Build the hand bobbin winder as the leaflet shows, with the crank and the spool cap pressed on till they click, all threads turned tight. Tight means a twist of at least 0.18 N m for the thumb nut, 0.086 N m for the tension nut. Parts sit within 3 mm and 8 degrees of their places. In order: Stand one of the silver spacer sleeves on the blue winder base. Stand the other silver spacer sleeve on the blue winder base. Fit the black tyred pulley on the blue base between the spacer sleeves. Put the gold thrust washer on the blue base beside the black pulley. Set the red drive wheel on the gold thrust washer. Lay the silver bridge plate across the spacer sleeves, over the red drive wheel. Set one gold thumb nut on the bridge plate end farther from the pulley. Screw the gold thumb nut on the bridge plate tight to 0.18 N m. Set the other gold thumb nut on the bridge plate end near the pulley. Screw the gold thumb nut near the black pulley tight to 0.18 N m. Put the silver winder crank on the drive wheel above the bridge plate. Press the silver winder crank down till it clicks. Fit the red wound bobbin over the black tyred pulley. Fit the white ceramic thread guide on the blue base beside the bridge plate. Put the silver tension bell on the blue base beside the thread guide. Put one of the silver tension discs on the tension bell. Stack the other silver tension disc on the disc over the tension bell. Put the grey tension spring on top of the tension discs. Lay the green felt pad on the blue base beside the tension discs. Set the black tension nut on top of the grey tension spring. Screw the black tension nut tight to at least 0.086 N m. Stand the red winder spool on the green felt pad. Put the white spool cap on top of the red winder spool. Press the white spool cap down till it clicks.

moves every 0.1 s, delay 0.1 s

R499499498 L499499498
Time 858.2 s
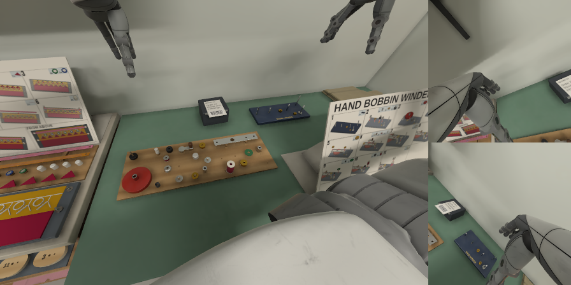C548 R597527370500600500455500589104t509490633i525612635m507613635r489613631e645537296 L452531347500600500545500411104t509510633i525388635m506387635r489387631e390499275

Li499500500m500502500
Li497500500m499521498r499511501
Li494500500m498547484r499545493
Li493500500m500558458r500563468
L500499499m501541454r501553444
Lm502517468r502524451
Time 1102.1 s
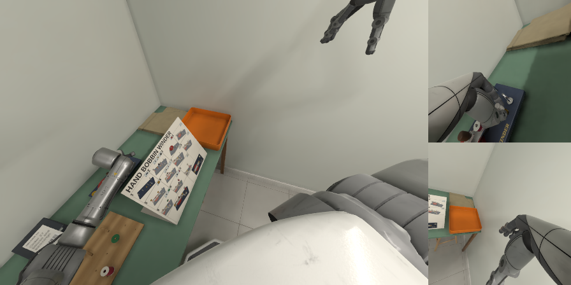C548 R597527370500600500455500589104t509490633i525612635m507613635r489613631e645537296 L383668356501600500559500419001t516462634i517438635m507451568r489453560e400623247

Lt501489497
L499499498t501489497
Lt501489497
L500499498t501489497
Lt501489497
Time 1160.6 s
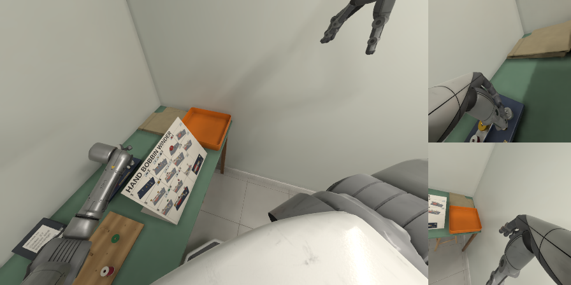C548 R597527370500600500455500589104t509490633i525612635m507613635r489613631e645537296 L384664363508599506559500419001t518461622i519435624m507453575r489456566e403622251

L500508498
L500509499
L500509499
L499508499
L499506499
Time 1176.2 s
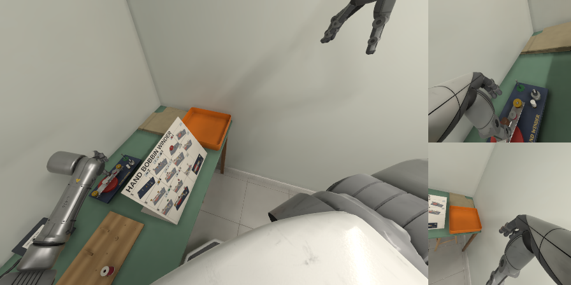C548 R598527370500600500455500589104t509490633i525612635m507613635r489613631e645537296 L368653341507600506560500420069t512491634i525406635m507405635r490457571e390621234

L495499443498501501500t502490500i500511500m500511500
L495499442t502491500i500511500m500511500
L496498442t501491500i500506500m500507500
L496499442498500500500t500492499i500505500m500505499r500500499
L496499443t500502500i500501500m500501500r499500500
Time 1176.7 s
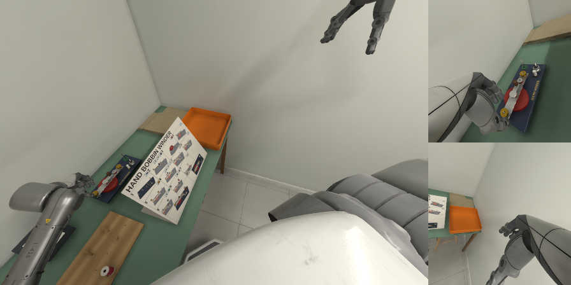C548 R598527371500600500455500589104t509490633i525612635m507613635r489613631e645537296 L366652311506600505559501419039t514476634i526421635m507421635r490457571e388622205

L496499443499500501500t500501500i500503500m500503500
L496500443499500501500t500498500m500501500
L496501443t501481496i499509498m500508497r500499498
L496502443499500500500t500500501i500501500m500501500r501500500e508481445
L496503443499500501500t499504501
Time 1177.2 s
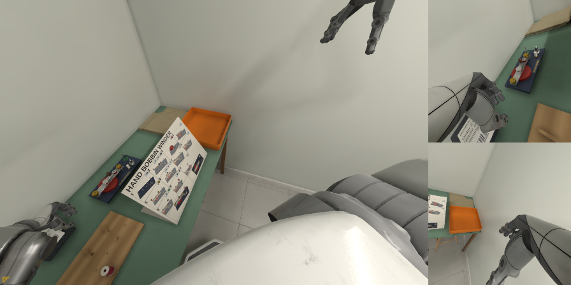C548 R597527371500600500455500589104t509490633i525612635m507613635r489613631e645537297 L365652282504600504559501419023t516466632i525428634m507427634r489456570e391618176

L496504444498500501500
L496504444
L496504444
L496506444499500501500
L496509445
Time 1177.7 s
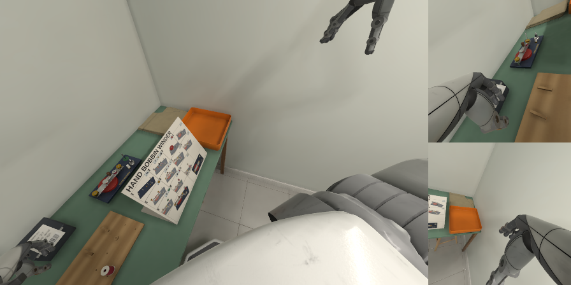C548 R597527371500600500455500589104t509490633i525612635m507613635r489613631e645537297 L362654249502600502559500419034t514475634i526425635m507425635r490457571e402603143

L496512445499500501500
L496514446
L496515446
L497514447499500501500
L497514450
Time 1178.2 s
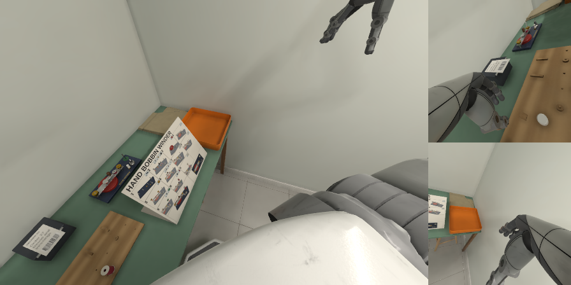C548 R597527371500600500455500589104t509490633i525612635m507613635r489613631e645537297 L361661223501600501559500419034t514475634i526425635m507425635r490457571e414591128

L497513461
L498513473
L499513486
L500512496
L500507500
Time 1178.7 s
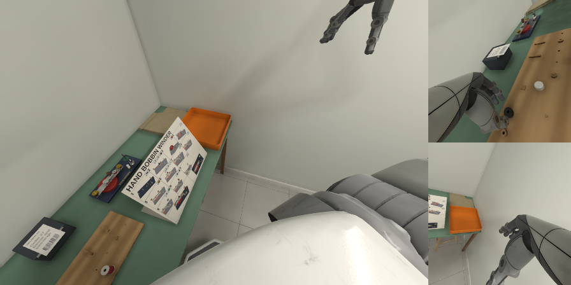C548 R597527371500600500455500589104t509490633i525612635m507613635r489613631e645537297 L360668208500600500559500419034t514475634i526425635m507425635r490457571e421583122

L500503500
hold
hold
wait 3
L499500500
hold
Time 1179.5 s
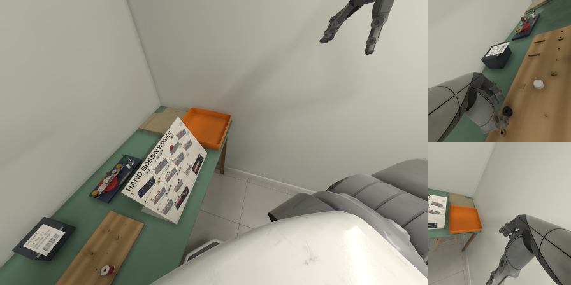C548 R597527371500600500455500589104t509490633i525612635m507613635r489613631e645537297 L360669208500600500559500419034t514475634i526425635m507425635r490457571e421585122

hold
hold
L500504500
L501508501
L501511500
L500511499
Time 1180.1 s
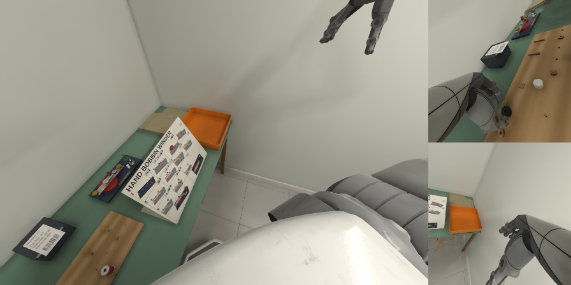C548 R597527371500600500455500589104t509490633i525612635m507613635r489613631e645537297 L360671208501600500559500419034t514475634i526425635m507425635r490457571e421586123

L500509500
L500506500
hold
hold
hold
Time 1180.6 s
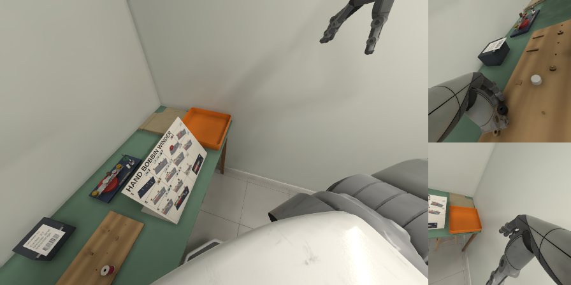C548 R597527371500600500455500589104t509490633i525612635m507613635r489613631e645537297 L360675208500600500559500419034t514475634i526425635m507425635r490457571e422589124

Lt501496500i500504500m500503500
Lt501494500i500505500m500505500
Li500505500
Lt501496500i500505500m500505500
Lt501496500i500505500m500505500
Lt501496500i500505500m500505500
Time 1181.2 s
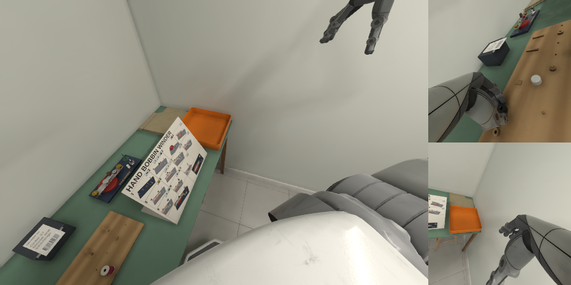C548 R597527371500600500455500589104t509490633i525612635m507613635r489613631e645537297 L360675208500600500559500419021t515468634i526431636m507431635r490457571e422589124

Lt500501500i500506500m500501500
Lt500496499i499502499m500502499
Lt501490497i499503498m500504498r500499498
Lt501485496i499504498m500505498r500500497
Lt501489497m500504498r500500497
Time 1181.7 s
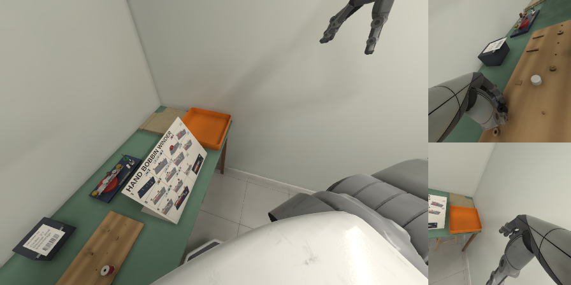C548 R597527371500600500455500589104t509490633i525612635m507613635r489613631e645537297 L360675208500600500559500419017t516467634i526434635m507433635r490456569e422589124

Lt501490497m500505498r500500497
Lt501490497r500500497
L499495500t501490497i499506498r500500497
L500490501t501490497r500500497
L501486507t501489497r500499497
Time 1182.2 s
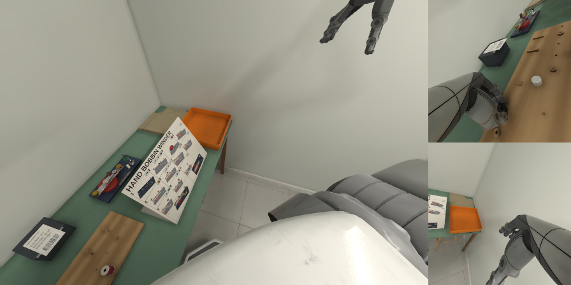C548 R597527371500600500455500589104t509490633i525612635m507613635r489613631e645537297 L360673209500600500559500419017t516467634i526434635m507433635r490456565e422588123

L503485517t501489497m500506498r500499497
L505486533t501488497
L507489545t501488497r499499498
L508491551t501487497
L508491552t501486496i498507498m499507497r500498499
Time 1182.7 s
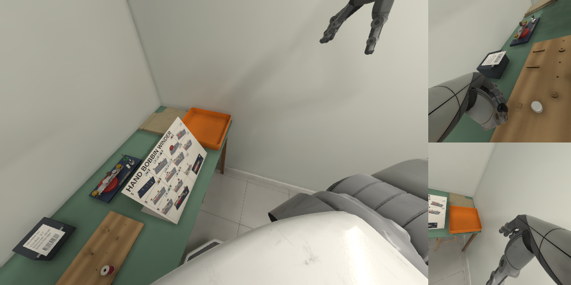C548 R597527371500600500455500589104t509490633i525612635m507613635r489613631e645537297 L363666227500600500559500419017t516466634i526434635m507433635r489455561e417598131

L508490552t501486496
L508490552500500500500t501486496
L509490552t501487496i499507498
L509491551t501487496
L509491551t501487496
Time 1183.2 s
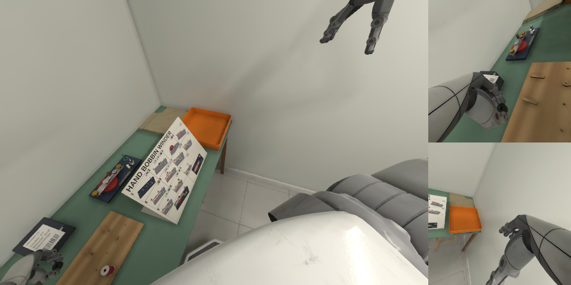C548 R597527371500600500455500589104t509490633i525612635m507613635r489613631e645537297 L367662253500600500559500419017t516466634i525434635m506433635r489453560e409611146

L508490551t501487496
L508490551t501487496
L508490551t500487496
L509491552t500487496
L509492552t500487496
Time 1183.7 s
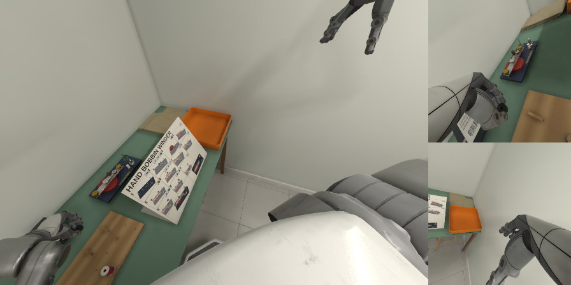C548 R597527371500600500455500589104t509490633i525612635m507613635r489613631e645537297 L371657281500600500559499419017t516466634i526434635m506433635r489453560e400623172

L509494551t500487496
L508495551t500487496m500506498
L508496551t500487496
L509496551t500487496
L509496551t500487497
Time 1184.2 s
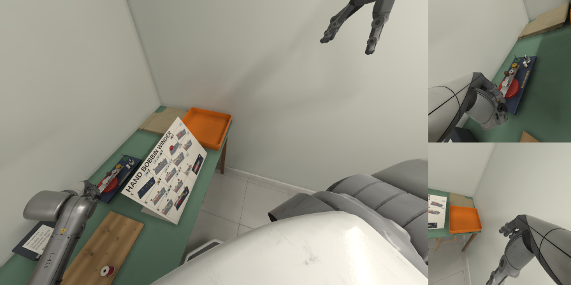C548 R597527371500600500455500589104t509490633i525612635m507613635r489613631e645537296 L376654312501600499559499419017t516466634i526434635m506433635r489453560e397629207

L508496552t500487497
L508496551t500487496
L509497551t500487496
L508499551t500487496e505490549
L508501551t500487496e506488548
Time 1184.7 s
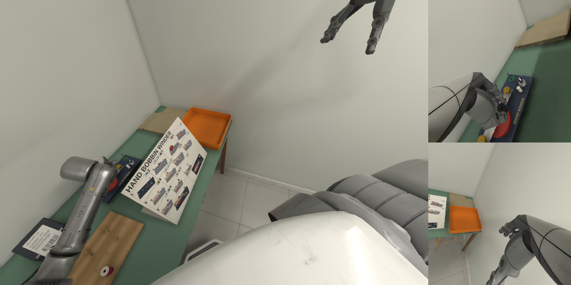C548 R597527371500600500455500589104t509490633i525612635m507613635r489613631e645537296 L381653338501600499559499419017t516466634i526434635m506433635r489453560e398628230

L507502549t500487496e509487546
L508503545t499487496e511487542
L506505535t499487496
L504508523t499487496
L501510510t499487496
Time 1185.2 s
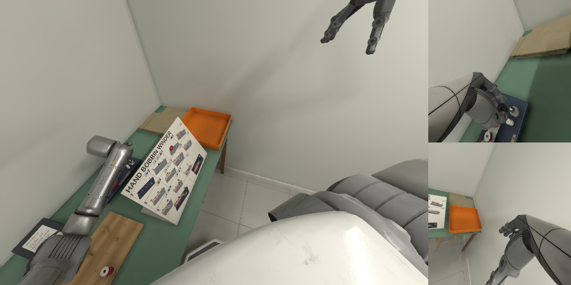C548 R597527370500600500455500589104t509490633i525612635m507613635r489613631e645537296 L384656361500600499559499419017t516466634i526434635m506433635r489453560e402621253

L499510502t499487496
L499507498t499487496
Lt499487496
Lt499487496
Lt499487496
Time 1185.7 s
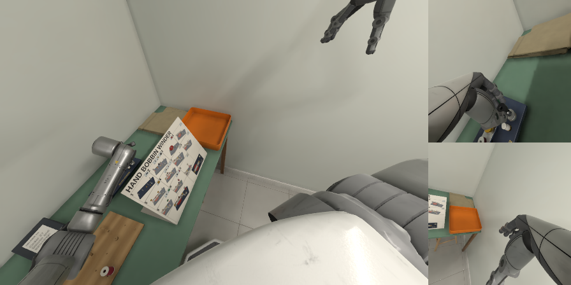C548 R597527370500600500455500589104t509490633i525612635m507613635r489613631e645537296 L385659363500600500559500419017t516466634i526434635m506433635r489453560e404621255

Lt499487496
Lt499487496
L499499498t499487496
Lt499487496
Lt499487496
L500499498t499487496
Lt498487496
Lt498487496
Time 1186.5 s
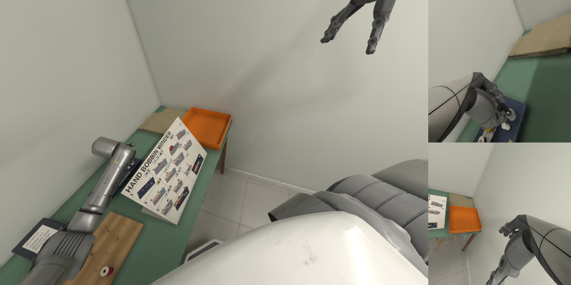C548 R597527370500600500455500589104t509490633i525612635m507613635r489613631e645537296 L384659363500600500559500419017t516466634i526434635m506433635r489453560e404621255

L499500499t498487496
L500502499t498487496
L500503499t498487496
L500504499t498487496
L500505499t498487496
L500505498t498487496
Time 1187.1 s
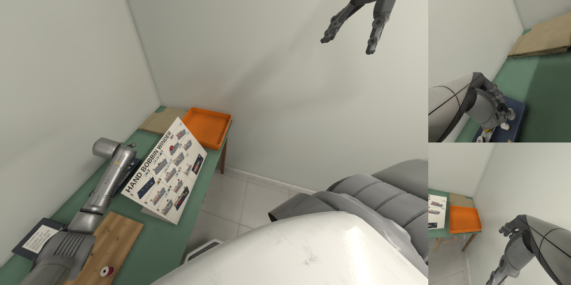C548 R597527370500600500455500589104t509490633i525612635m507613635r489613631e645537296 L384661363500600500559500419017t516466634i526434635m506433635r489453560e405621255

L499505498t498487496
L499502499t498487496
Lt498486496
Lt498486496
Lt498486496
Lt499493498i500503499m500503499
L498500498t500501500i500501500m500501500
Lt500499500
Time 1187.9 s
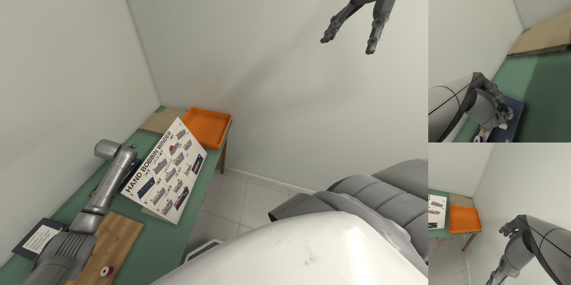C548 R597527370500600500455500589104t509490633i525612635m507613635r489613631e645537296 L385662363500600500559500419017t516467634i526434635m506434635r489453560e405622254

Lt500499500i500501500m500501500
L499500498500513500500
L499500498500534500500
L499499498500549500500t500497500
L499499498500555499500i499502499
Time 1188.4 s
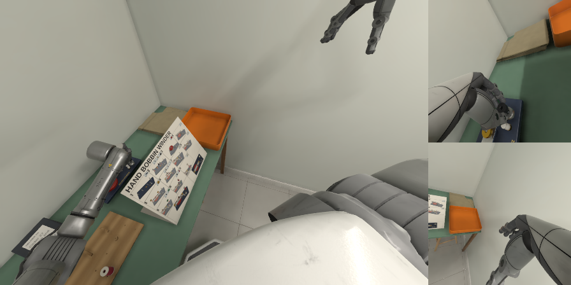C548 R597527370500600500455500589104t509490633i525612635m507613635r489613631e645537296 L384663363499600499521499402019t515468634i526433636m506434635r489453560e395617251

L499499499501553499500t501497499
L499498499501546498500m500501499
L500498499500536498500t501497499i499504499
L500497499500524499500
L500497499501513499500i499502499m501500500r500503511
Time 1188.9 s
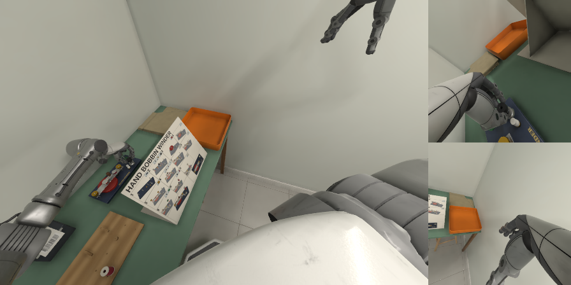C548 R598527370500600500455500589104t509490633i525612635m507613635r489613631e645537296 L385663363499600500451499413019t515468634i526433635m506434635r489453560e384603256

Lt501493498i499503499m501502499r500503510
L500498498500501499500t501488497i499505499m500504499r500501504
Lt501486496i499507498m500506498r500500497
Lt501486496i499508498
Lt501488497i499507498r500500497
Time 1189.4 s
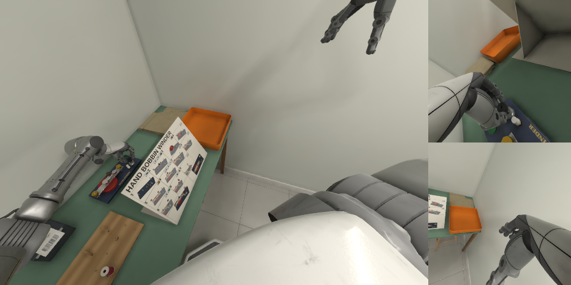C548 R598527370500600500455500589104t509490633i525612635m507613635r489613631e645537296 L385663363500600500445500417017t516467634i525433636m507434635r489456567e384601258

Lt501489497i499506498m499505498r500499497
L501498498t501490497i499505498m499504498
Lt501491498i499504499m500503499r500499497
L501498499t501492498
Lt501490498r500499498
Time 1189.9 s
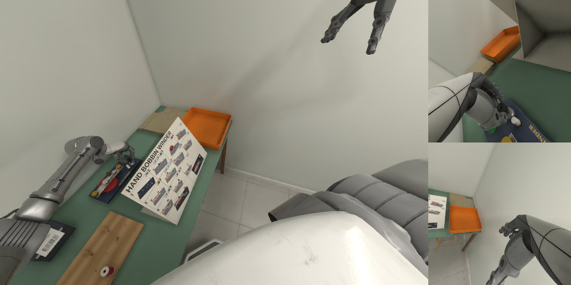C548 R598527370500600500455500589104t509490633i525612635m507613635r489613631e645537296 L385663363500600500445500417018t516467634i525433635m506434635r489455562e384601258

Lt501490498
Lt500493498i500503499m500502499
L501498498500501500500t500498500i500501500m500501500
Lt500501500i500499500m500499500r500501501
hold
L500498499500497500500i500499500m500499500
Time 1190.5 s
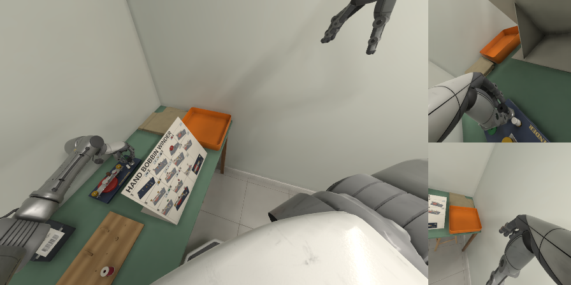C548 R598527370500600500455500589104t509490633i525612635m507613635r489613631e645537296 L385662363500600500444500417021t515470635i525432636m507433635r489455562e384601258

L499499498500483500500t500500499i500498500m500499500
L499500498500468500500t500502499i500496500m500497500
L500500498500459500500t499504500i500496500m500496500
L500499499501454501500t500502500
L501499499501450501500i500498500m500497500r500501504
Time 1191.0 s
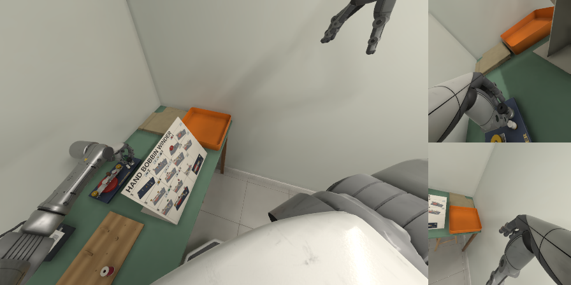C548 R598527370500600500455500589104t509490633i525612635m507613635r489613631e645537296 L385662363501600499490499401027t515472634i525428636m507429635r489455562e386608252

L501500499501446501500i500499500r500501506
L500500500500444501500r500501506
L500500499500446502500r500501505
L501500499500456502500
L500499497499468502500r500500502e522497522
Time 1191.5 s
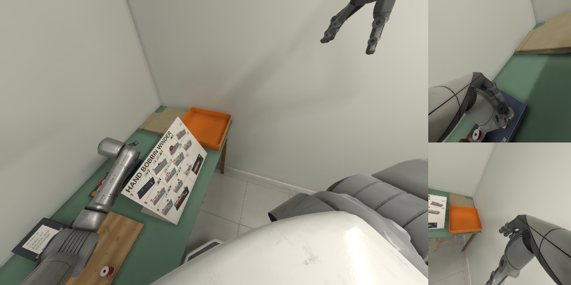C548 R597527370500600500455500589104t509490633i525612635m507613635r489613631e645537296 L384662363501600501580499440029t515472634i525427636m507427635r490457570e410621258

L496499492499483502500
L493500488r500500501
L495501489500499501500
hold
L500499499
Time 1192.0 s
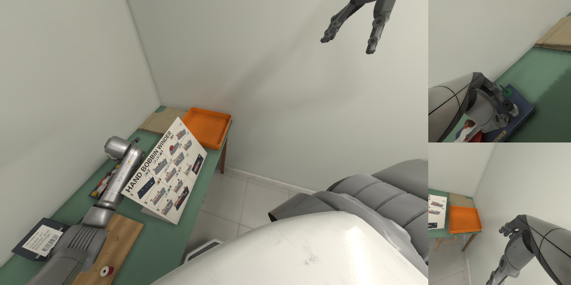C548 R597527370500600500455500589104t509490633i525612635m507613635r489613631e645537296 L383662359500600501588500453029t515472634i525427636m507427635r490457571e411622259

hold
hold
hold
L499499498
L498500498
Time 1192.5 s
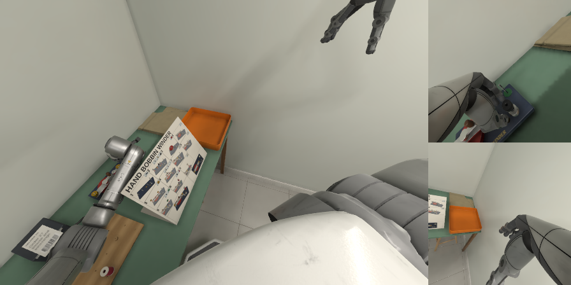C548 R597527370500600500455500589104t509490633i525612635m507613635r489613631e645537296 L383662359500600500588501453029t515472634i525427636m507427635r490457571e411622259

hold
hold
hold
L507499498
L513499498
L513499502e502497505
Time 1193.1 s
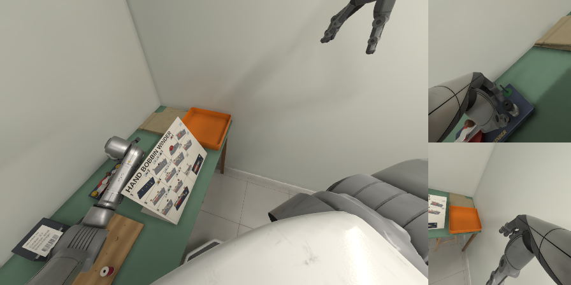C548 R597527370500600500455500589104t509490633i525612635m507613635r489613631e645537296 L384663359500600500588501453030t515472634i526425636m507427635r490457571e412623259

L510499508e498492510
L507500510i500508499e498490513
L505499511500500499500i500508498e498490513
L498499511i500506498
L490499510i500501500m500506499
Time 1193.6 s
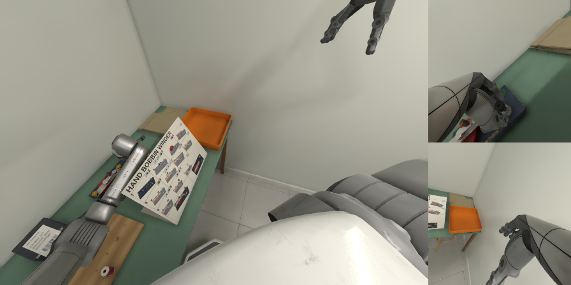C548 R598527370500600500455500589104t509490633i525612635m507613635r489613631e645537296 L388663363499600500589501454031t515472634i526427635m506422636r490457571e411619262

L486499505i500498501m500504499
L485499499m500501500
L488499492m500499500
L489499486
L492500484t501492499
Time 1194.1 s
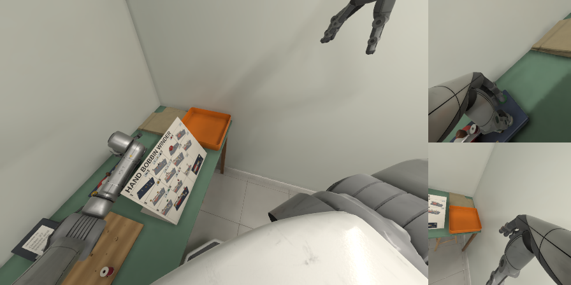C548 R597527370500600500455500589104t509490633i525612635m507613635r489613631e645537296 L382663365500600500589500453036t514479635i526427636m507427635r490457571e408618263

L497500486t502490499
L505500488t502491499
L513499491
L515499496t500501500
L512499502
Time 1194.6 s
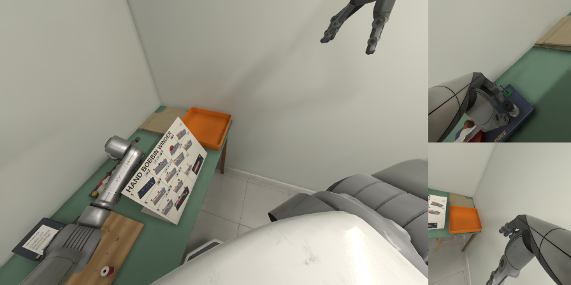C548 R597527370500600500455500589104t509490633i525612635m507613635r489613631e645537296 L384663359500600500589500454026t515469634i526427636m507427635r489457571e408621258

L510500507t499503500
L508500510i499506499
L503500511i499507499
L498499512i499506498
L491499510i500502500m501505499
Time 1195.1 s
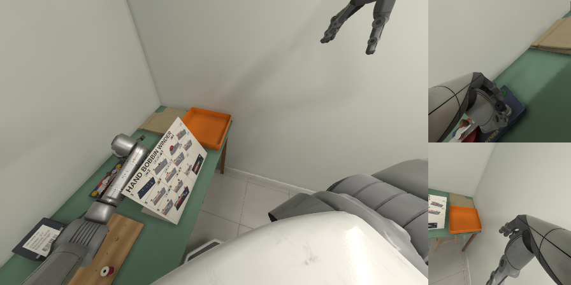C548 R597527370500600500455500589104t509490633i525612635m507613635r489613631e645537296 L387663363500600500589500454031t515472634i525427636m506423636r490457571e411619262

L485499505i500499500
L485499498m500501500
L489499492t500499500i500498500m500499500
L490499487t501495500e491502491
L491499485t501491499
